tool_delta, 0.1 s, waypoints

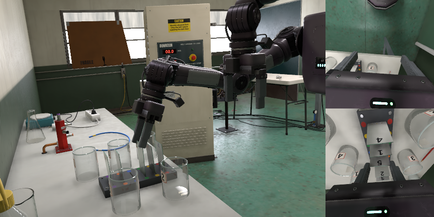R -86 254 737, -35 91 -21, 42 -6 -91, 49. L 205 144 693, 0 100 0, 41 0 -91, 110. Camera 375, -1 21 98, 100 7 0

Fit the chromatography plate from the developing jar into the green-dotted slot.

R499502504503502499497 L500500500500500500500
